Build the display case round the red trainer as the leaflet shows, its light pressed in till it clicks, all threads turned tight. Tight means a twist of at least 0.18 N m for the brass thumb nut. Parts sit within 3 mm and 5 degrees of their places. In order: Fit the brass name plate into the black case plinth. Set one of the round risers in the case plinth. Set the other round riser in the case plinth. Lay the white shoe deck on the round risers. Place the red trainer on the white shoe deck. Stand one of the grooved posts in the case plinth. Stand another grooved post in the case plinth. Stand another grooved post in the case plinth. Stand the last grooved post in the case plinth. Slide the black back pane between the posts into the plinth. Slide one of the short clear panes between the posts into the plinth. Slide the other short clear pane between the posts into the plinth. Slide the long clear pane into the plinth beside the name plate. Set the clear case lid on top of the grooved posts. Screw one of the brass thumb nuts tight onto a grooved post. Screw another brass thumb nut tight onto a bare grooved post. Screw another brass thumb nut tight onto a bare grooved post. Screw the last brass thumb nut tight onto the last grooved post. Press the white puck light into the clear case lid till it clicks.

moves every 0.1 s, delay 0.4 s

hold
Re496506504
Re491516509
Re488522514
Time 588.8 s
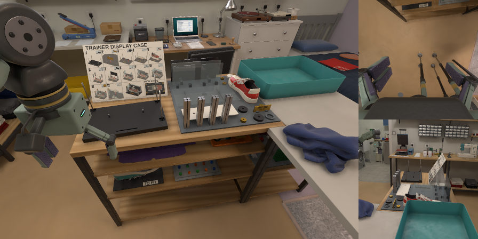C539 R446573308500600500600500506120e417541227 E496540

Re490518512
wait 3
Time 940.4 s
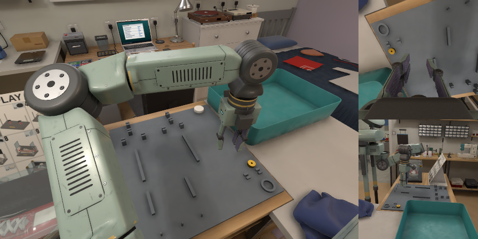C540 R536594334499600500401499485040e446543317 E471541

R530512505500481500500e527513515
R529518505500481500500
R525525504500484499500
R518530503501489499500
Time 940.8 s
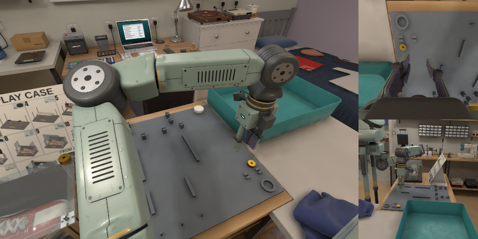C540 R550598337499600500411499455040e461545325 E471541

R510527502501493500500
R504519501
R501510500
R500503500500500499500
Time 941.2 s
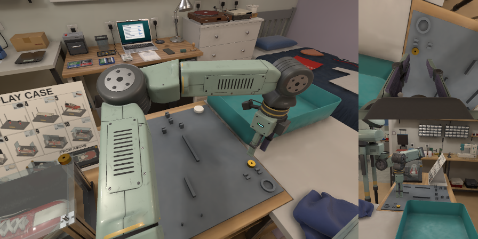C540 R560606339500600500422499437040e469548328 E471541

hold
hold
hold
hold
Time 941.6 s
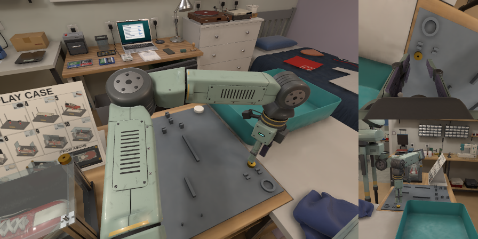C540 R562613339500600500425500434040e472551330 E471541

hold
R500509500501500500497
R500518499501501500500
R500523499
R500522500
R500518500
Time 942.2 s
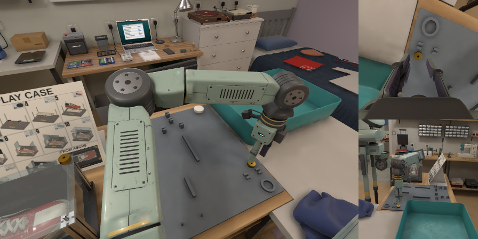C540 R562614339500600501425501434040e472551330 E471541

R500510500501500500500
R500504500
R500501500
hold
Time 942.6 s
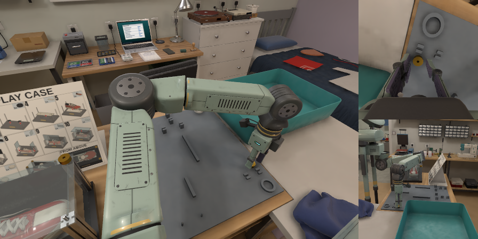C540 R562623339500600501425501434037e472554331 E471541

R500500500500500500477
hold
hold
hold
hold
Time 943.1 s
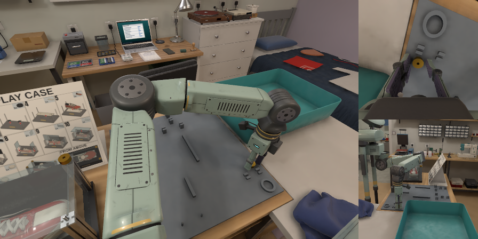C540 R562624339500600502425501434037e472555331 E471541

hold
hold
hold
hold
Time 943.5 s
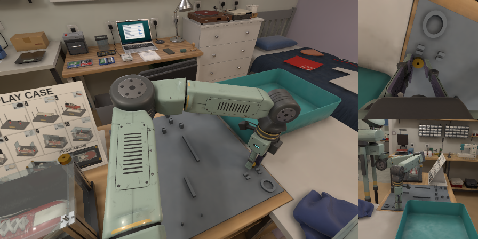C540 R562624339500600502425501434024e472555331 E471541

hold
R498489500500499500500
R493478500500497500500
R477475501500493500500
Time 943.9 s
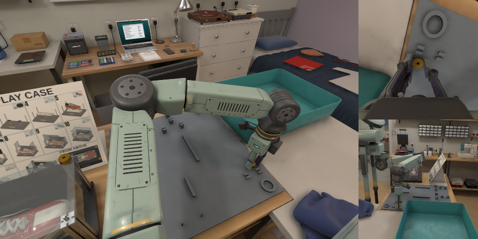C540 R562624339500600502425501434024e472555331 E471541

R461479502500488500500e461490486
R450482502499484500500e452491481
R448483501499483500500e452491477
R448483500499482500500e454490473
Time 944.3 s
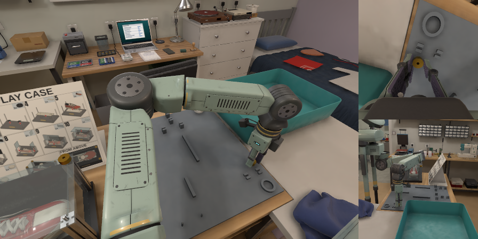C540 R560620339500600502426501433024e471553330 E471541

R448483499500482500500e455490470
R447483498500482501500e457491467
R448483496499483501500
R449483495499483500500
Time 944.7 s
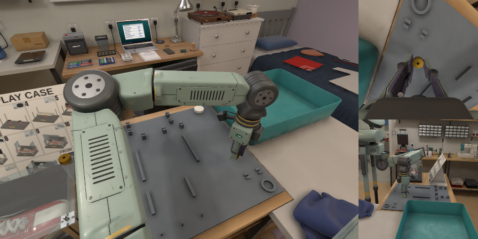C540 R539611339501600502444502417024e448547319 E471541

R448482493499482500500
R449483491499482500500
R449482489500482500500e470497455
R450483486499482501500e472499454
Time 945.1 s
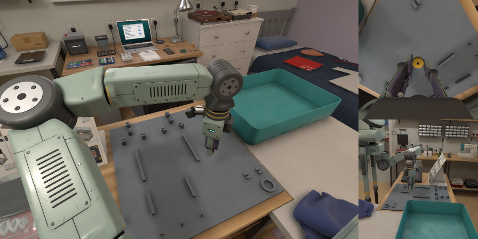C540 R520604338500600502464502407024e434545308 E471541

R451483484499482501500e476499453
R452483481499482500500
R454483478499483500500
R455483475499482500500
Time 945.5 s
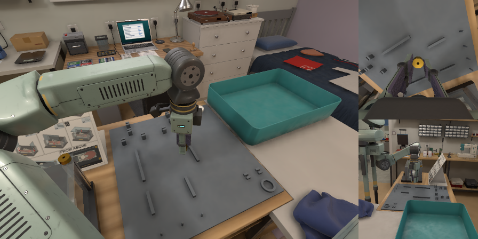C540 R498597334501600502490502400024e419543289 E471541

R456483471499482501500e488503445
R459484467499484501500
R462484464499484500500e500497438
R466485461499485500500e508491434
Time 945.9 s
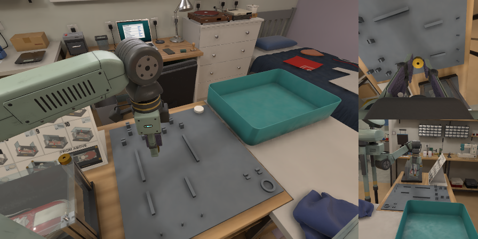C540 R475589325501600501520501402024e408543261 E471541

R469486457499486500500e511495434
R474487455499487500500e518494434
R478489454499488500500e523496436
R483492457499490500500e527496442
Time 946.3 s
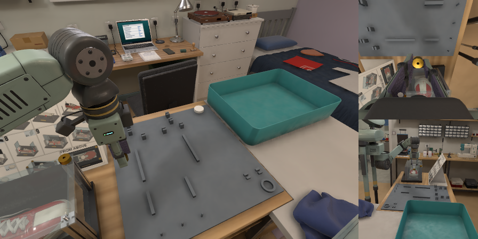C540 R460583313500600501540501409024e406543242 E471541

R488497465499493500500e524499454
R494504479
R498509491499499500500
R499507498
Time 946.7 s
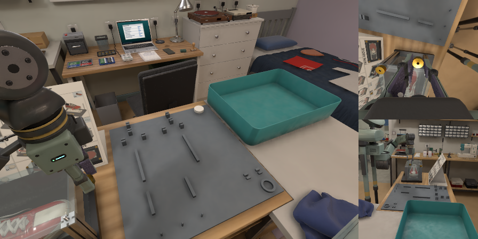C540 R448577291500600501559501420024e416542207 E471541

hold
hold
R500500500
hold
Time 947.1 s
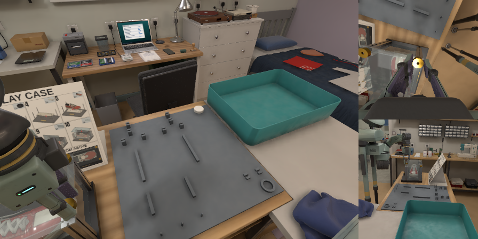C540 R445579283500600500563500423024e420543200 E471541

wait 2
R496502496e508497491
R492504493e515494484
R493505493e512497486
R496504496
R498503499
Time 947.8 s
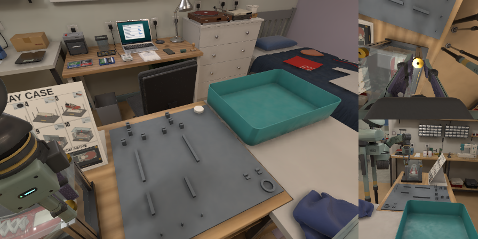C540 R445579283500600500563500422024e421543199 E471541

hold
hold
hold
hold
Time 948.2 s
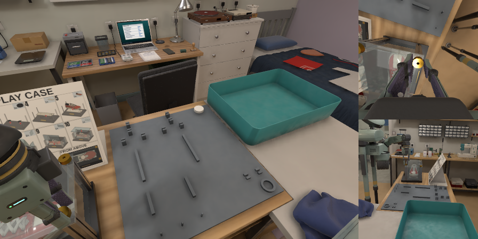C540 R443581281500600500563500423024e424542195 E471541

R500500499
R500501499
R500503499
R500504500
R500504500
R500503500
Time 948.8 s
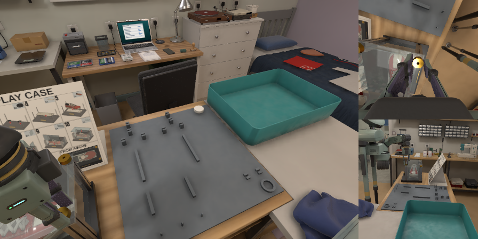C540 R443581281500600500563500422024e424542195 E471541

hold
hold
R500502500500522500500
R500502500500544501500e485518509
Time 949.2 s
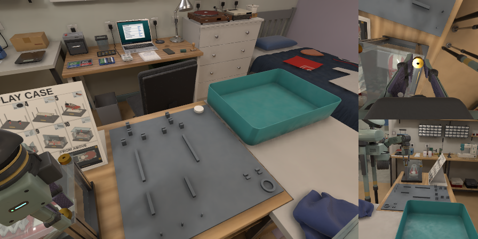C540 R443583281501600500563500422024e424543194 E471541

R500503500500554501500e493509504
R500503500500554501500e500501500
R500503500500555500500e498503500
R500503499500556500500e498504500
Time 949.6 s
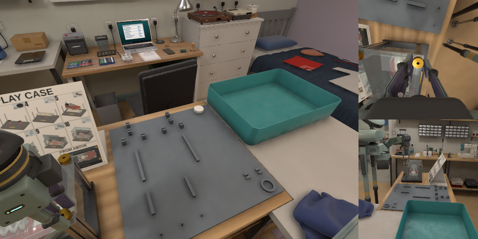C540 R443583281500600500537500407024e420547197 E471541

R500502499500556500500e500501500
R501502499500555500500e502499498
R501502499500556500500e502499497
R501502499500555500500e502499497
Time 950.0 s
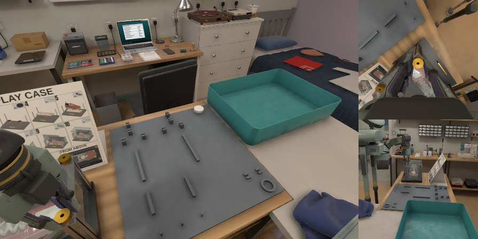C540 R442583281500600500469500405024e420547197 E471541

R500502499500555500500e498504500
R500502498500555500500e497506500
R500502498500556500500e499503499
R500502498500555501500e502499498
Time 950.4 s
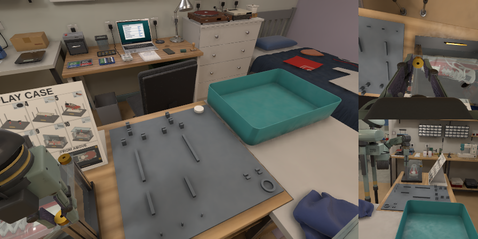C540 R443583281500600500406500465024e420547197 E471541

R500502498500555501500e503498498
R500502498500556501500e500502499
R500502498500556501500e499503500
R500502498500556501500e500501500
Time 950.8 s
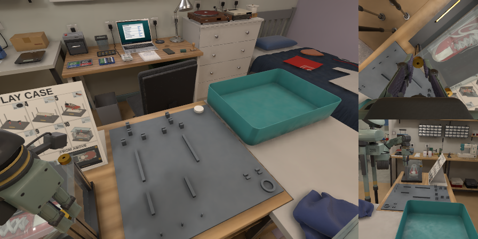C541 R443583281500600500406500534024e419548197 E471541

R499502498500556501500e502499499
R499502498500556501500e502499499
R499502498500556501500e502499498
R499502498500555501500e499503499
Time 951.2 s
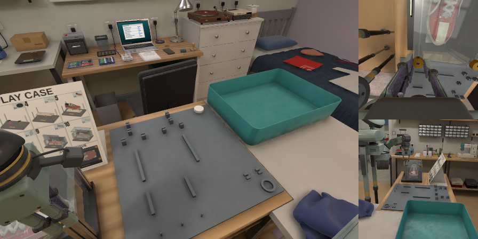C540 R443583281501600500468500595024e419548197 E471541

R499502499500555501500e499502500
R499502499500555501500e501500499
R499502499500555501500e498504500
R499502499500552501500e496506502
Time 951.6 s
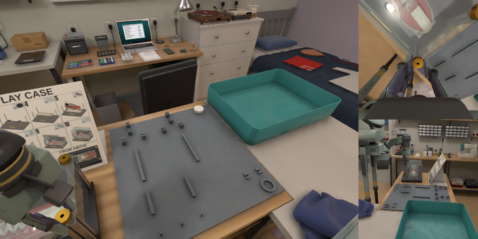C540 R443583281500600500546500589024e419548197 E471541

R499502499500533500500e497505501
hold
hold
hold
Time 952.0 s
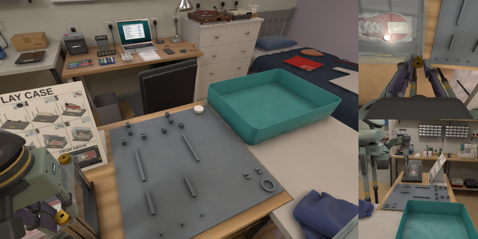C540 R443583281500600500592500539024e419548197 E471541

R499501500500499500511
R499501500500495500500
R499501500500476500500
R500500500500457500500e526469487
R501499500499447500500e522473489
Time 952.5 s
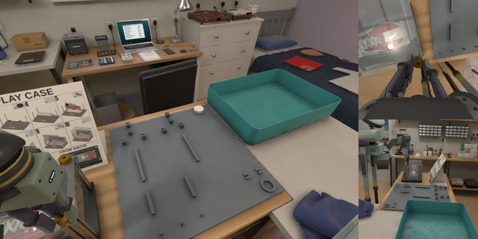C540 R443583281500600500598500520024e418550198 E471541

R500500500500447500500e509490496
R499500501500446500500e503496498
R500500500500446500500e501499499
R501500500500446500500e499501500
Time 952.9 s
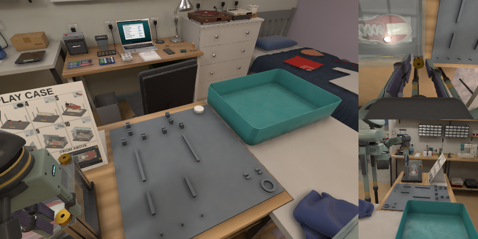C540 R443583281500600500586500551035e424543194 E471541

R500500500500445499500e498503500
R499500500500445499500e498503500
R500500500500446500500e498503500
R500500500500446500500e498502501
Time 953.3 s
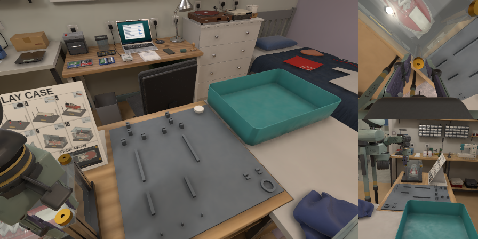C540 R443583281500600500524500597035e427539194 E471541

R500500500500446500500e503497499
R500500500500446500500e504496499
R500500500500445500500e501499500
R500500500500445500500e498502500
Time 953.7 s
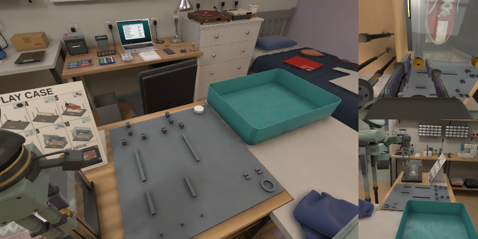C540 R443583281500600500447500585035e426540194 E471541

R500501500500445499500e498502501
R500500500500446499500e498503501
R500500500500446500500e501499500
R500500500500446500500e503497499
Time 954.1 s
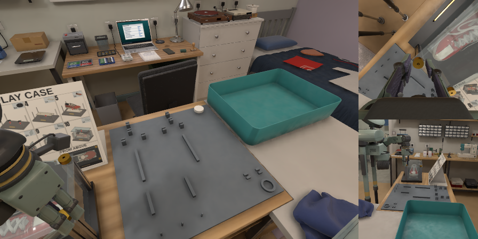C540 R443583281500600500402500522035e426540193 E471541

R500500500500445500500e502498500
R500500500500446500500e499501501
R500500500500446500500e498502501
R500500500500445499500e498502501
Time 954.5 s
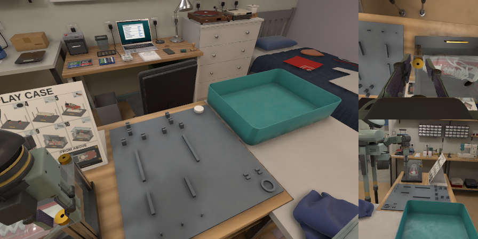C540 R443583281500600500423500437035e427540193 E471541

R500500500500444499500e498502501
R500500500500444499500e499501502
R500500500500449500480e503497499
R500500500500467500500e504496499
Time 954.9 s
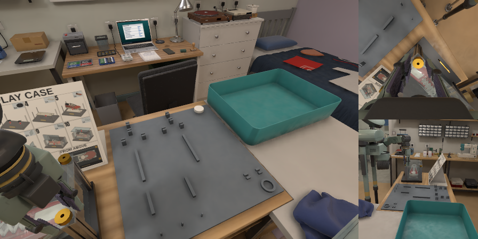C540 R443583281500600500481500402035e426540193 E471541

R500500500500490500500
R500500500500519500500
R500500500500543500500
R499500500500554500500e478526511
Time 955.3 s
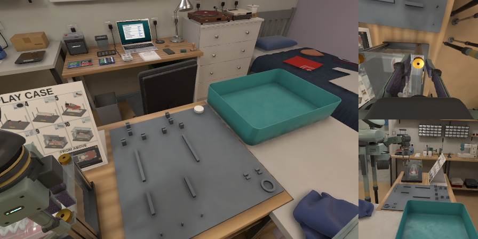C540 R443583281500600500562500421032e427540193 E471541

R499500500500556500500e491510507
R499500500500556501500e499501501
R499500500501555501500e502498499
R499500500500555501500e501498499
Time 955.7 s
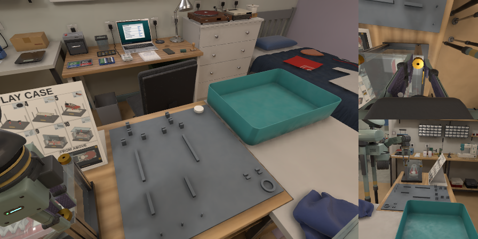C540 R443583281500600500540500408024e422545195 E471541

R500500500500555501500e501498499
R500500500501556500500e502499499
R500500500500556500500e499501500
R500500500500556500500e498502501
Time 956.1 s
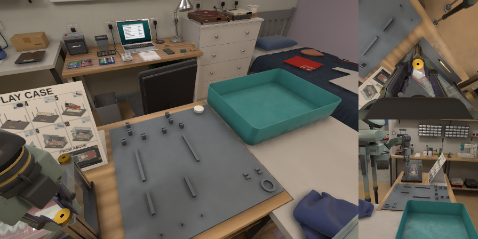C540 R443583281500600500451500413024e420548197 E471541

R500500500500557500500e499502500
R500500500501555501500e501500499
R500500500501556500500e502499498
R500500500500556500500e501498499
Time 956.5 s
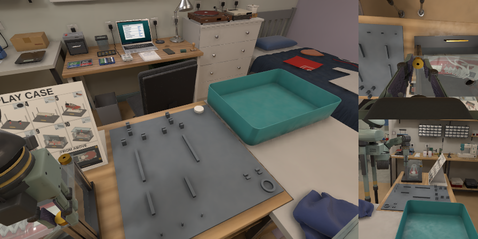C540 R443583281500600500406500466024e420548197 E471541

R500500500500557501500e501498500
R501500500500555501500e501498499
R501500499500556501500e502498498
R500500499501557500500e498505501
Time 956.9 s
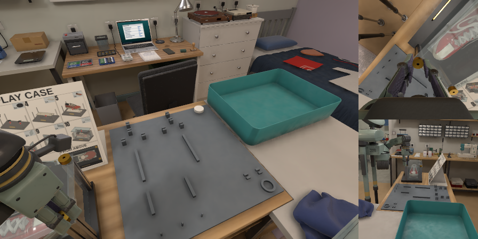C540 R443583281501600500416500555024e420548197 E471541

R500499499500555500500e497504502
R500499499500555500500e499501500
R500499499501556500500e501501498
R500499499500555500500e501499498
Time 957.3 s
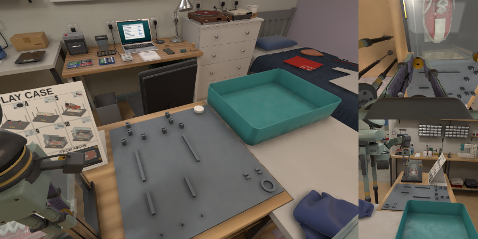C540 R443583281500600500473500596024e420547197 E471541

R500499499500556500500e502498498
R500499499500556500500e498503499
R500499499500551500500e489514507
R499499499500533500500
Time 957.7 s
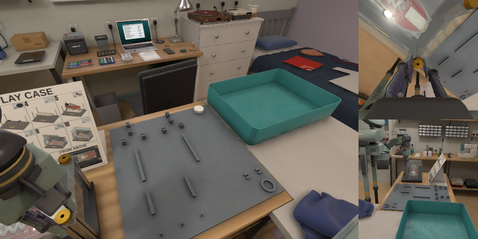C541 R443583281500600500552500586024e419548197 E471541

hold
R499499499500502500500
hold
R500500500
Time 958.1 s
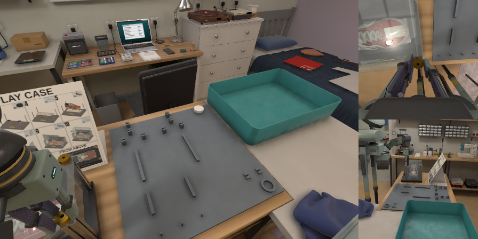C541 R443583281500600500597500524024e418550198 E471541

hold
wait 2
R499500499500499500511
R499500499500494500500
R499500499500476500500e514483488
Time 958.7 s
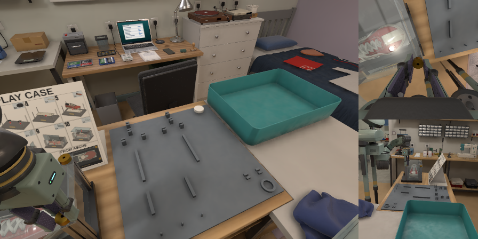C540 R443583281500600500599500512024e416552200 E471541

R500500500500457500500
R501500500500447500500e531464482
R500500500500447500500e522476489
R500500500500445500500e509491495
R500499500501445500500e500501500
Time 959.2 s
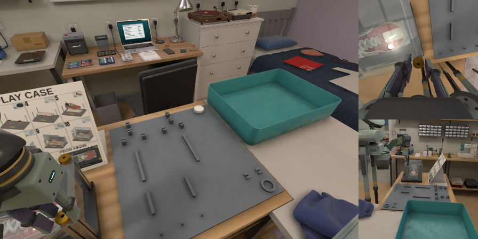C540 R443583281500600500597500526035e418550198 E471541

R500500500500446500500e498502500
R500500500500447499500e497503501
R500500500500445499500e497504501
R500500500500445500500e498502501
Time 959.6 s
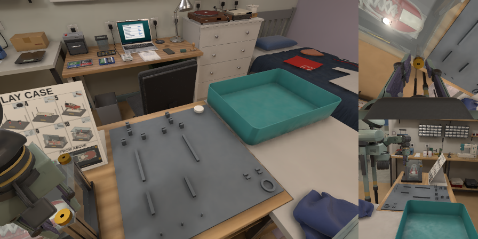C540 R443583281500600500550500587035e427539193 E471541

R500500500500445500500e502498500
R500500500500446500500e502498499
R500500500500445500500e500500500
R500500500500446500500e498502501
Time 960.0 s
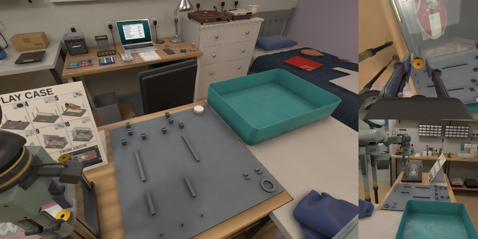C540 R443583281500600500473500596035e426541193 E471541

R500500500500447499500e498503501
R500500500500445499500e498503501
R500500500500445500500e503497499
R500500500500445500500e504495499
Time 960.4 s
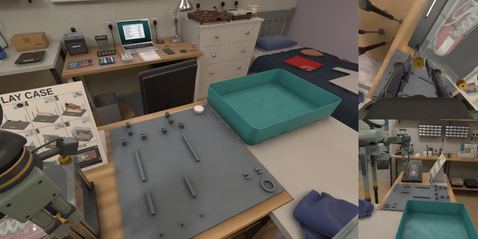C540 R443583281500600500408500538035e426540193 E471541

R500500500500445500500e501498500
R500500500500446500500e498502501
R500500500500446499500e498503501
R500500500500446499500e498503501
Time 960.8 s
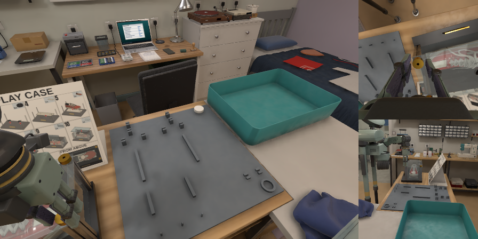C540 R443583281500600500408500460035e427540193 E471541

R500500500500446500500e501499500
R500500500500446500500e503497499
R500500500500446500500e502498500
R500500500500449499480e498502502
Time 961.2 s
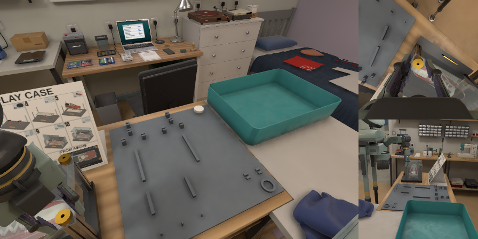C540 R443583281500600500465500407035e426541193 E471541

R500500500500467499500e497503502
R500500500500490500500
R500500500500519500500
R500500500500542500500
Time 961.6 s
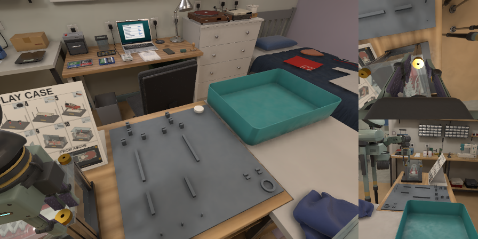C540 R443583281500600500533500406035e427540193 E471541

R500500500500554500500e483520510
R500500500500556501500e495505503
R500500500500556501500e501498499
R500500500500556500500e499502501
